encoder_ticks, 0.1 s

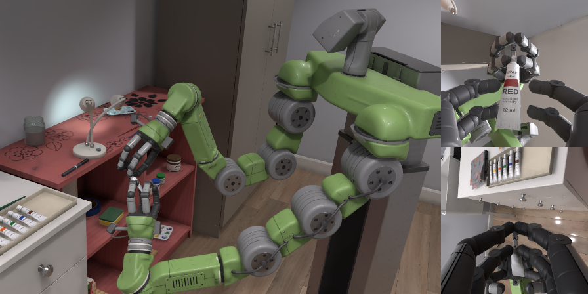R joints -1 10 55 92 141 142 -88, 604 -117 941, 68 29 -67, -41 -61 -68, 0, tips 18 -6 146, 18 7 146, -18 11 147, -18 -9 147. L joints -11 45 -8 44 -89 126 -123, 565 -70 924, -22 -65 72, 41 61 68, 32, tips 18 24 130, 18 -24 130, -18 -24 130, -18 24 130. Torso joints 466. Camera 832 1010 1534, -36 -84 -41, -93 36 9
2034,2159,2672,3094,3658,3667,1046,0,18,-6,146,18,7,146,-18,11,147,-18,-9,147,1925,2565,1958,2554,1037,3487,644,32,18,24,130,18,-24,130,-18,-24,130,-18,24,130,466

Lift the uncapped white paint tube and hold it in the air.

2026,2098,2699,3187,3680,3667,1026,0,18,-5,145,18,4,144,-18,5,145,-18,-3,145,1926,2520,1980,2637,1017,3537,586,41,18,28,130,18,-28,130,-18,-28,130,-18,28,130,466
